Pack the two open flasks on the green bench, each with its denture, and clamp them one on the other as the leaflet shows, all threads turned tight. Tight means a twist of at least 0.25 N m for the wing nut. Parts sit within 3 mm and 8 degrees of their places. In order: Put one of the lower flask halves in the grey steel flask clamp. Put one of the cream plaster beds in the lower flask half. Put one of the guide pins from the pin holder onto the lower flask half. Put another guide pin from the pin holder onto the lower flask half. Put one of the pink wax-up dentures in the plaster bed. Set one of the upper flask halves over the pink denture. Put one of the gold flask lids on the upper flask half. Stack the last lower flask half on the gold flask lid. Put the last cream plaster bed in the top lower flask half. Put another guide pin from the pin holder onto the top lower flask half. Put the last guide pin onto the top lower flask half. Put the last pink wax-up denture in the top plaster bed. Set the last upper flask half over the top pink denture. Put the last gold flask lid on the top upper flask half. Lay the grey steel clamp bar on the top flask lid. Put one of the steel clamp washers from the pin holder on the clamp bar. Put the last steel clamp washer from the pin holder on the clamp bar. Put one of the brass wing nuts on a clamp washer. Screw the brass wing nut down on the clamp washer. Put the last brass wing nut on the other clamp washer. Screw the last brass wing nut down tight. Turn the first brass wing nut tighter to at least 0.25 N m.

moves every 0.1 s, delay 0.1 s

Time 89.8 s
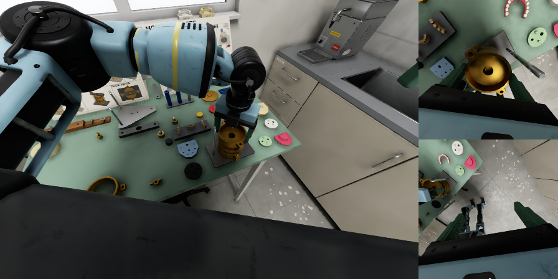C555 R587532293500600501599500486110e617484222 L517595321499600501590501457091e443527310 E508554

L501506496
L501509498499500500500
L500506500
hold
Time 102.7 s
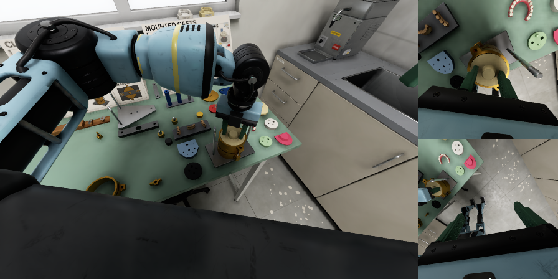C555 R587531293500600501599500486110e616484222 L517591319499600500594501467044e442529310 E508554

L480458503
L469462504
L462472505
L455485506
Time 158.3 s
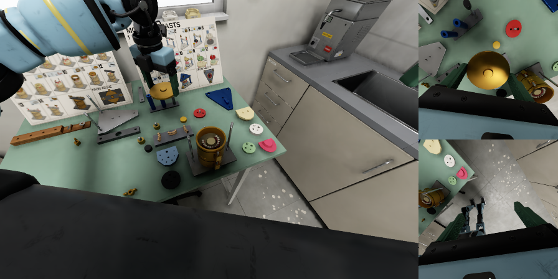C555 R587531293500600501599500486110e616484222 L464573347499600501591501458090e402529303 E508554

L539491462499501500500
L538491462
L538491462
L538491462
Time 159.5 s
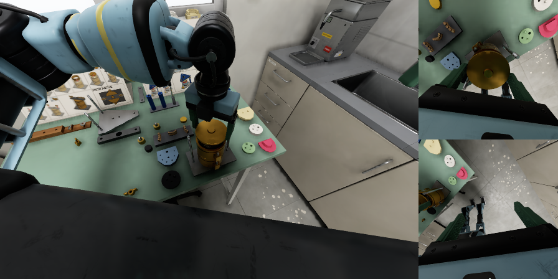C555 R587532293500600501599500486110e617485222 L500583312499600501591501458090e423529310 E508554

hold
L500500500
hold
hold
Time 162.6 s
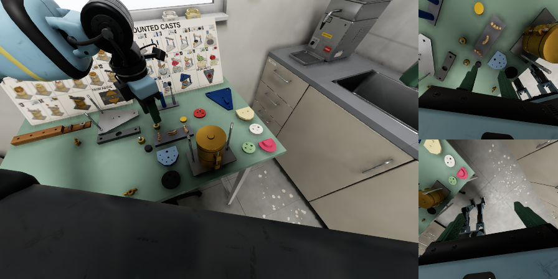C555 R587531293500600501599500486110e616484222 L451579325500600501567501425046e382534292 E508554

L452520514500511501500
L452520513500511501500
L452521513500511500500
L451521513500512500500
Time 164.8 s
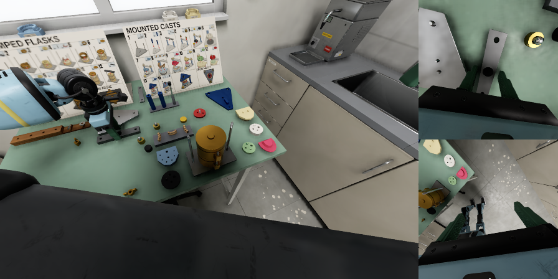C555 R587531293500600501599500486110e616484222 L406615336499600499537500407046e365548274 E508554

L501503500
hold
L500500500500500500476
hold
hold
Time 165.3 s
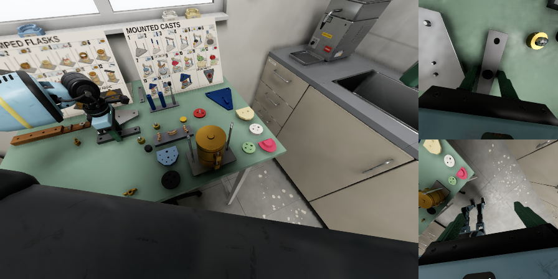C555 R587531293500600501599500486110e616484222 L407616336499600500537500407038e365548274 E508554

hold
hold
hold
L500484500
L501468500
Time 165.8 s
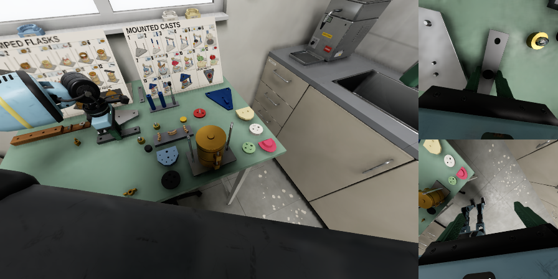C555 R587531293500600501599500486110e616484222 L407616336499600499537500407032e365547274 E508554

L507456499
L514455496
L528461493e506487509
L540470490e509488513
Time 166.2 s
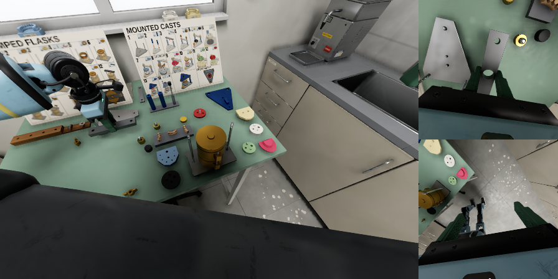C555 R587531293500600501599500486110e616484222 L411598335499600500537500407032e366543275 E508554

L546475488e513491518
L547476488500500499500e516490520
L547476488e518490521
L547475488e521487522
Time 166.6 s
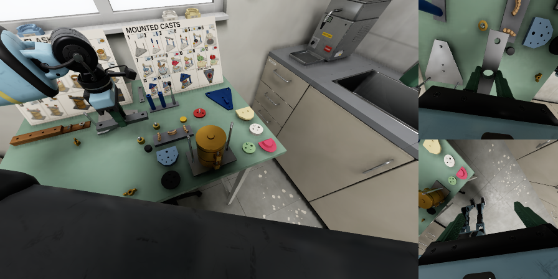C555 R587531293500600501599500486110e616484222 L431587330499600500537500407032e373538283 E508554

L547477487500500500500
L547476487
L547475487
L547476487500500499500
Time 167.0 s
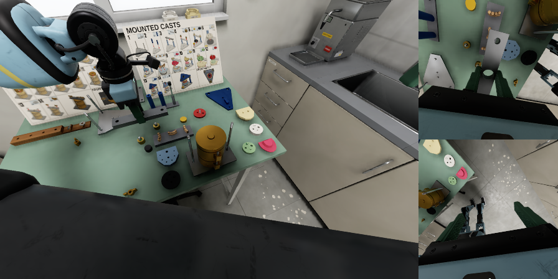C555 R587531293500600501599500486110e616484222 L451577324499600500537500407032e385533294 E508554

L547476488e535482520
L547477488e537480518
L547476487e539481516
L547476487e541482515
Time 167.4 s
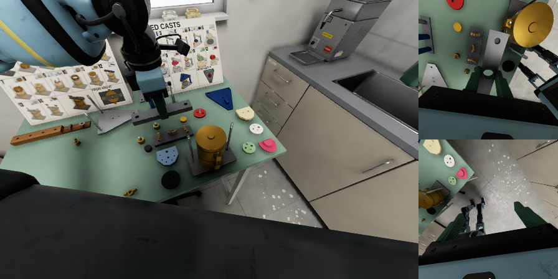C555 R587531292500600501599500486110e616484222 L472567319499600500537500407032e401525302 E508554

L546480488e541484511
L545487488e539488509
L541503489e536495508
L534519491
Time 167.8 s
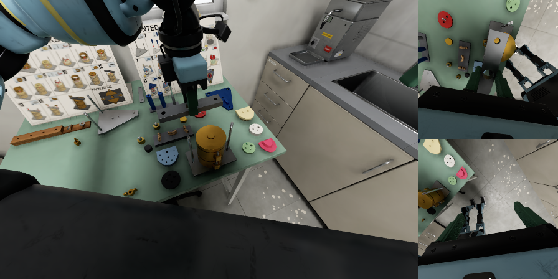C555 R587531292500600501599500486110e616484222 L492561313499600500537501407032e419520306 E508554

L520526494
L508523497501499499500
L501515500
L499507500
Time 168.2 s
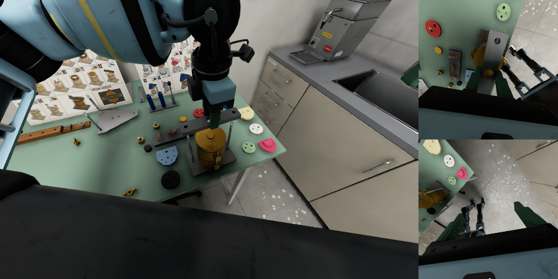C555 R587531292500600501599500486110e616484222 L499570311499600501538501407032e423523308 E508554

L499502500
L500500500
L500499500
hold
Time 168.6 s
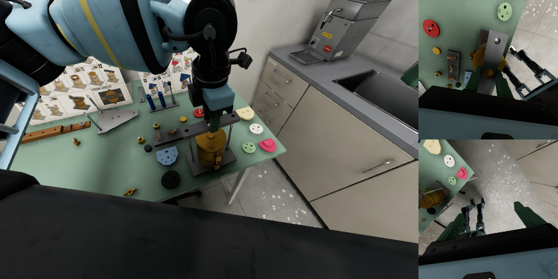C555 R587531292500600501599500486110e616484222 L499573311500600501538501408032e423525308 E508554

hold
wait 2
L500500500498501501500
L501503500
L501508499
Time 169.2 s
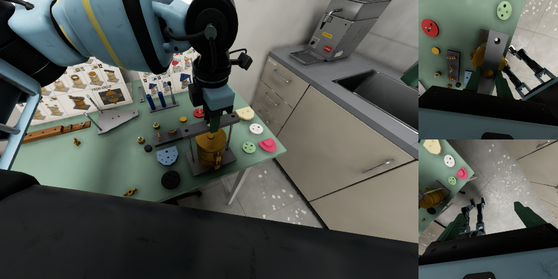C555 R587531292500600501599500486110e616484222 L500574311499600499537500407032e424525309 E508554

L500512499499500500500
L500514500
L500515500
L500514500
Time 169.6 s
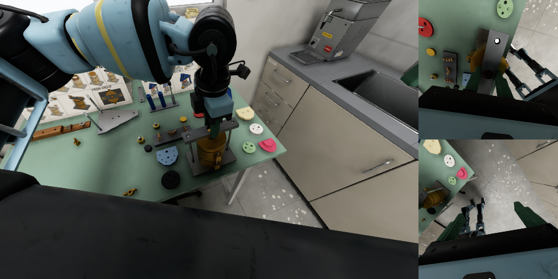C555 R587531292500600501599500486110e616484222 L500580311499600499537499407032e424529309 E508554

L500513499
L500508500
hold
hold
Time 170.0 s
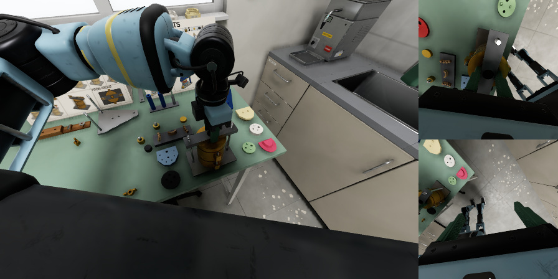C555 R587531292500600501599500486110e616484222 L500584312499600499537499407032e424531310 E508554

hold
L500502500500500500510
hold
hold
hold
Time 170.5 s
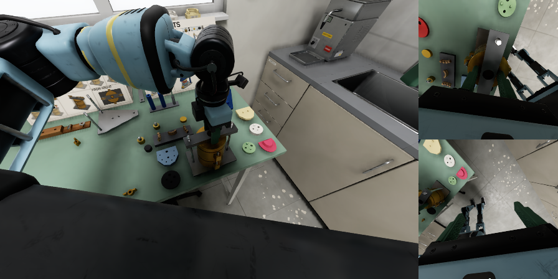C555 R587531292500600501599500486110e616484222 L500584312499600499537499407042e424531310 E508554

L499497500
L498484500
L495471501500500500487
L483468505
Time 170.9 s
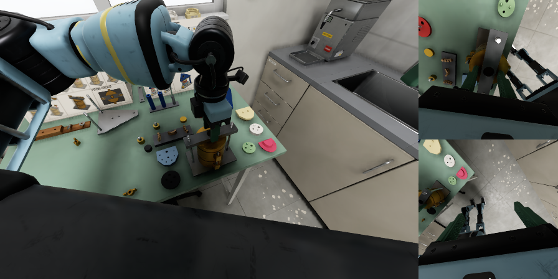C555 R587531292500600501599500486110e616484222 L499578312499600499537499407042e423528309 E508554

L469473509e471486491
L457486513
L451499514
L448506515
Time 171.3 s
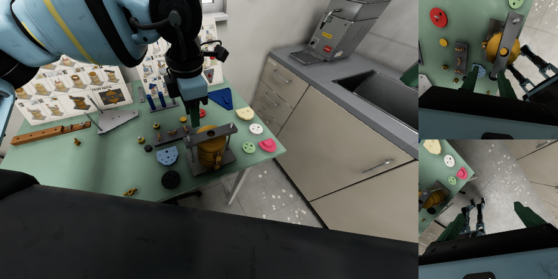C555 R587531293500600501599500486110e616484222 L482571317499600499537499407029e407526305 E508554

L448506516
L448507515501500501500
L448507514e462507478
L448506515e464505476
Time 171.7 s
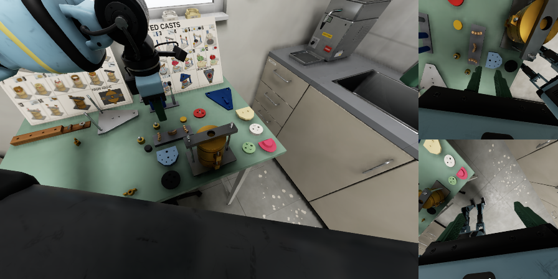C555 R587531293500600501599500486110e616484222 L459574323499600499537500407029e388531296 E508554

L448506515
L447507515
L448506515
L448506515
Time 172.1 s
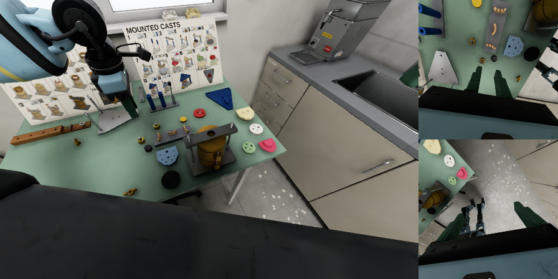C555 R587531293500600501599500486110e616484222 L436577330499600499537500407029e375535285 E508554

L448507515
L448507515
L448507515e486503482
L448506515e488501483
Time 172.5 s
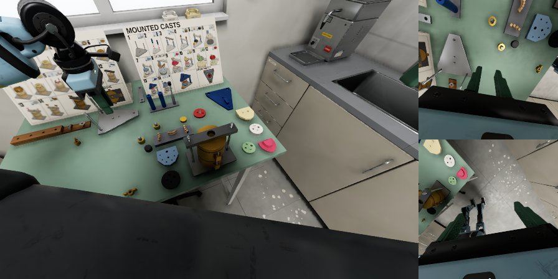C555 R587531293500600501599500486110e616484222 L413580336499600499537499407029e367538277 E508554

L448506515
L448507515
L447507515
L448506515501501500500
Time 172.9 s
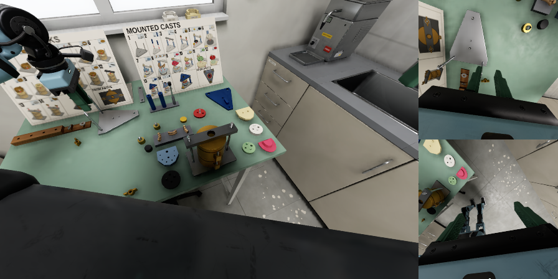C555 R587532293500600501599500486110e616484222 L390583343500600499537499407029e364540272 E508554

L449508514
L455516513
L462525512
L470536509
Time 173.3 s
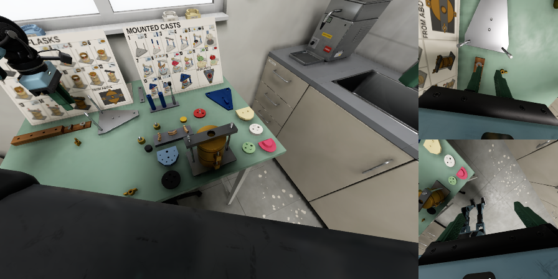C555 R587532293500600501599500486110e616484222 L370590348500600500536500407029e364542272 E508554

L477543507
L487539504
L495530502e501505502
L499517501
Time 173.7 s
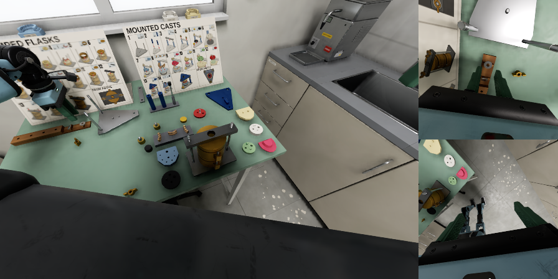C555 R587531293500600501599500486110e616484222 L363606350500600500536500407029e365546274 E508554

L500507501
hold
hold
hold
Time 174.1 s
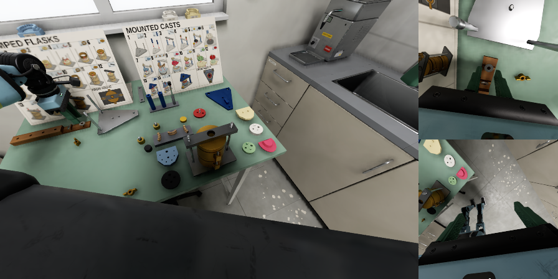C555 R587531292500600501599500486110e616484222 L362608350500600500536500407029e365546274 E508554

L500501499
hold
L500500500
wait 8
L501509499
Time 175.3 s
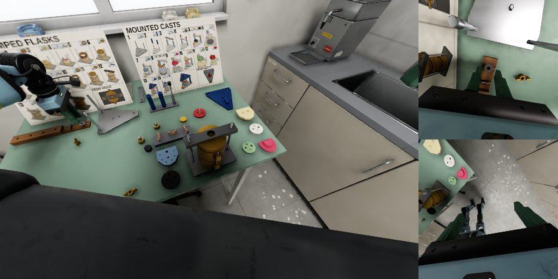C555 R587531292500600501599500486110e616484222 L362608350500600500536500407029e365546274 E508554

L501516499501500500500
L500514499
L500507500
L500503500
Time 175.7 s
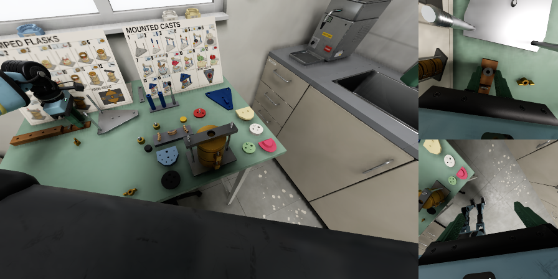C555 R587531292500600501599500486110e616484222 L363613350499600501536501407029e365547273 E508554

hold
L500500500500500500483
hold
hold
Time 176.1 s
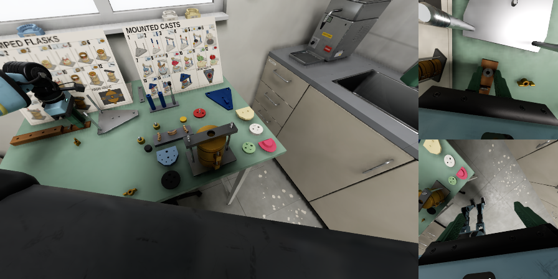C555 R587531292500600501599500486110e616484222 L363613350500600501536501407021e365547274 E508554

hold
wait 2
L502485500
L505469499
L509457498
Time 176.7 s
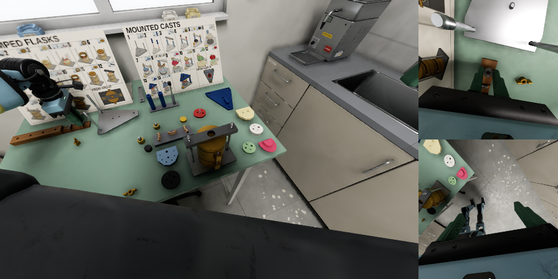C555 R587531292500600501599500486110e616484222 L364607350500600501536501407021e364546273 E508554

L513452497
L519453496
L525460495
L534472493
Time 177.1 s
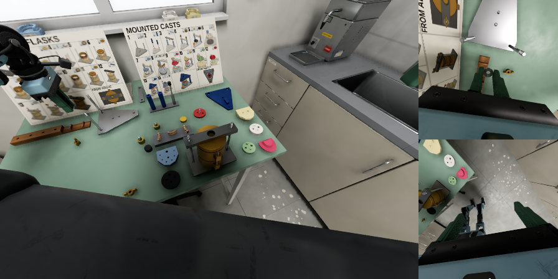C555 R587531292500600501599500486110e616484222 L372587348499600501536501407021e364541272 E508554

L544483491e501492501
L550489490
L551490490
L551491489
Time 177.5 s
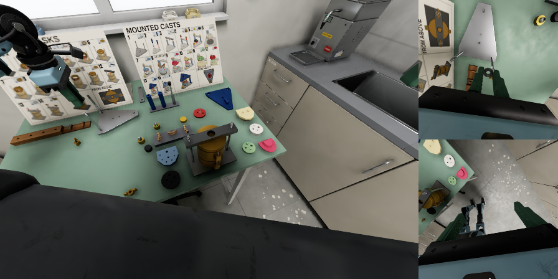C555 R587531293500600501599500486110e616484222 L392581344499600501536501407021e365539273 E508554

L551491489
L551491489
L552491490
L552491490499499499500e515491518
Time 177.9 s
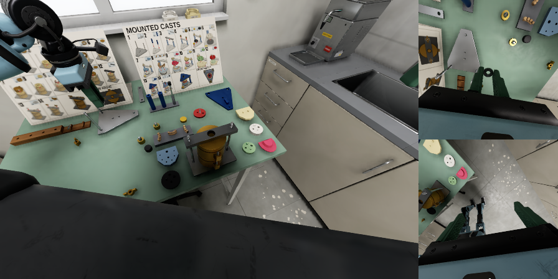C555 R587531292500600501599500486110e616484222 L415577339499600501536501407021e369537279 E508554

L552491489e517490519
L551490489e520489520
L551490489
L552490490
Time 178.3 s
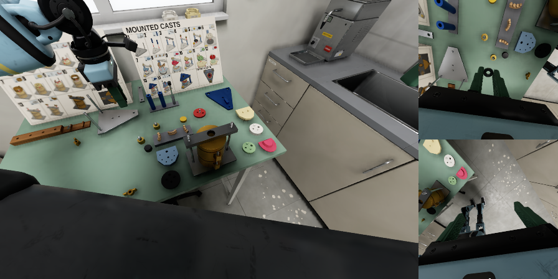C555 R587531293500600501599500486110e616484222 L438573335500600500537501407021e378533288 E508554

L551493489
L551491489
L551490489
L551490489e535489519
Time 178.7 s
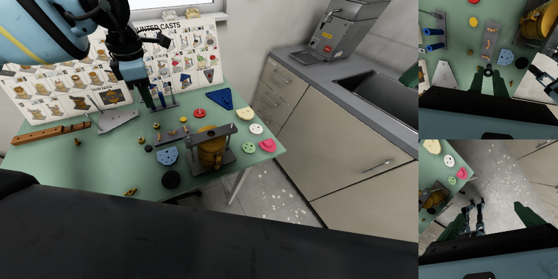C555 R587532293500600501599500486110e616484222 L460569330499600500537501407021e392529298 E508554

L551491489e538486517
L551491490
L551490490500500499500
L551491489
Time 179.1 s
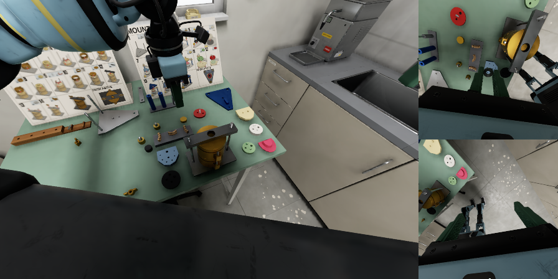C555 R587532293500600501599500486110e616484222 L483565325499600500537500407021e410524305 E508554

L551491489
L551492489
L549495489
L543509490
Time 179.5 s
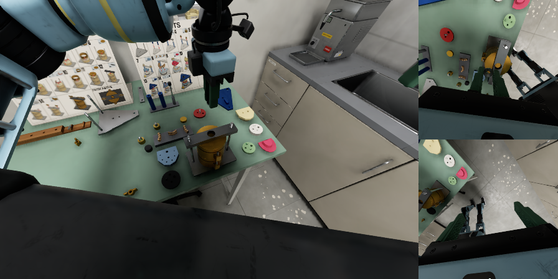C555 R587532293500600501599500486110e616484222 L505562320500600500537500407021e430521308 E508554

L534522492e530505502
L520527496
L508524499
L502516499
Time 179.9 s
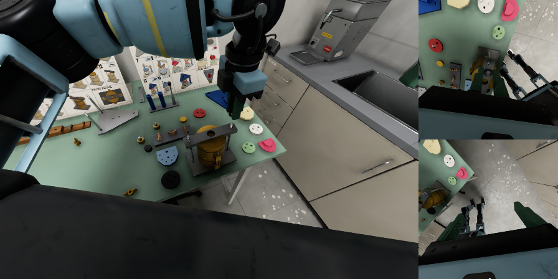C555 R587531293500600501599500486110e616484222 L515572318500600501537501407021e439524309 E508554

L500508500
L499503500
L500502500499499500500
L500501500
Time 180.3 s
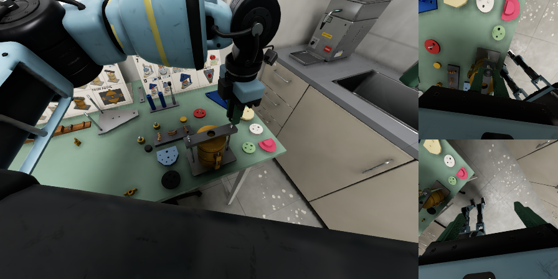C555 R587531293500600501599500486110e616484222 L515574318500600500538500407021e439525310 E508554

L500501500500500500500
hold
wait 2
L500501500
L500503500501500501500
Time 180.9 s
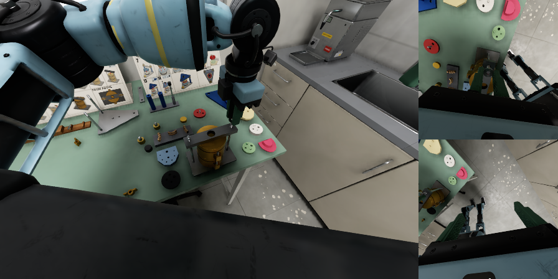C555 R587531293500600501599500486110e616484222 L515574318500600500538500407021e439526310 E508554

L501509500
L501513499
L500515500
L500514500
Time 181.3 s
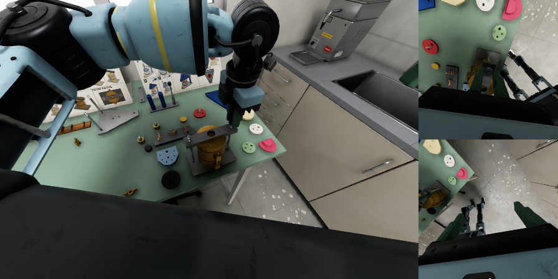C555 R587531293500600501599500486110e616484222 L515578318499600501538502407021e439528310 E508554

L500509500
L500503500
hold
hold
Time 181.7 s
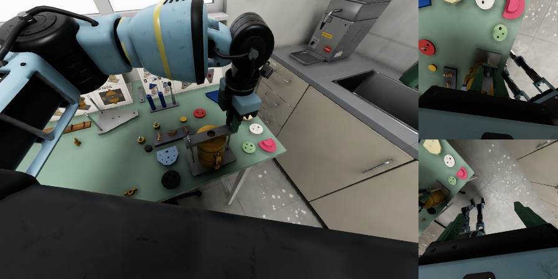C555 R587531293500600501599500486110e616484222 L515581318499600501538501407021e439529310 E508554

L500501500500500500510
L500501500500500500509
hold
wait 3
L500498499
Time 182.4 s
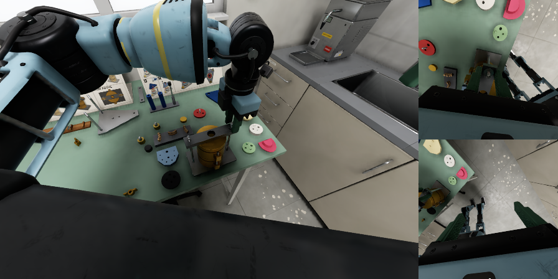C555 R587531293500600501599500486110e616484222 L515581318499600501538501408030e439529310 E508554

L500485499
L497469501
L486463503500500499500
L474467505501500498500
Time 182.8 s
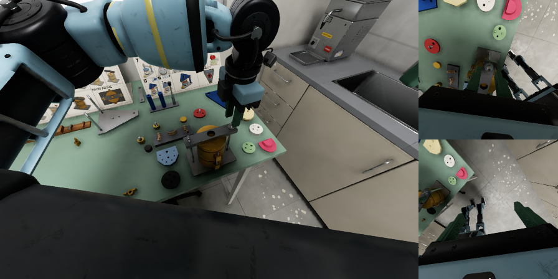C555 R587531293500600501599500486110e616484222 L512571319500600501538501407030e436524309 E508554

L461482507502500497500
L452496509502500496500
L448505510501500495500
L448507509502500495500e441511487
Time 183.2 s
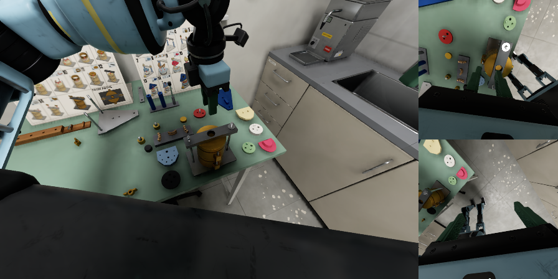C555 R587531293500600501599500486110e616484222 L493567322506600504538501407030e415525307 E508554

L447507509502500495500e442511482
L447507509502500495500e445512478
L447508509502500495500e447514474
L447508509502500495500e452514471
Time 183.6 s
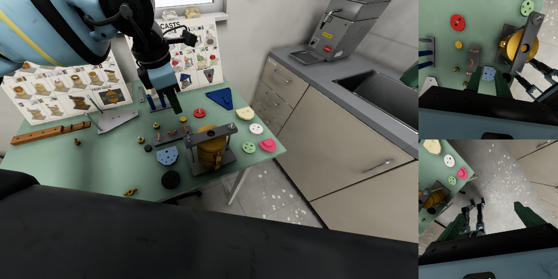C555 R587531292500600501599500486110e616484222 L470570326515599507538501407030e390530297 E508554

L447508510502500495500
L447507510502500495500
L447508509502500496500
L447507509502500495500
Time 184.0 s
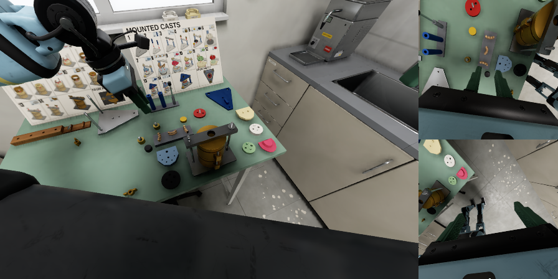C555 R587531293500600501599500486110e616484222 L447573330522597510538501407030e372537283 E508554

L447507509502500495500
L447508509502500495500
L447507509502500495500
L447507509502500495500
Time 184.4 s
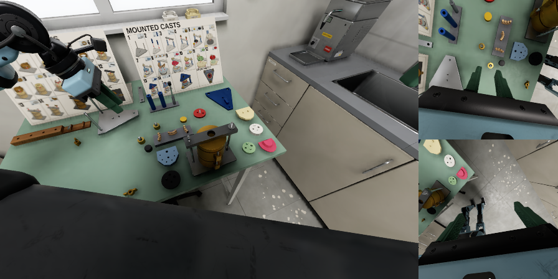C555 R587531293500600501599500486110e616484222 L423577334530594513538501407030e361542267 E508554

L447507509502500495500
L447508509502500495500
L447508509502500495500
L448508509502501495500
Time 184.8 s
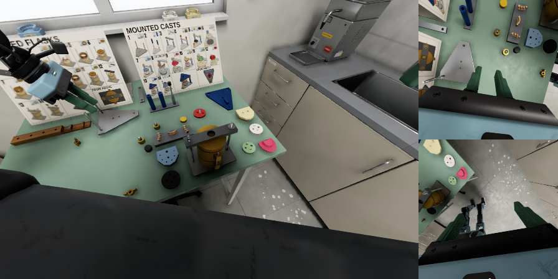C555 R587531293500600501599500486110e616484222 L400580338538591516538500407030e356543257 E508554

L448507509502501495500
L448508509502500496500
L450512509502500496500
L453517509502500496500
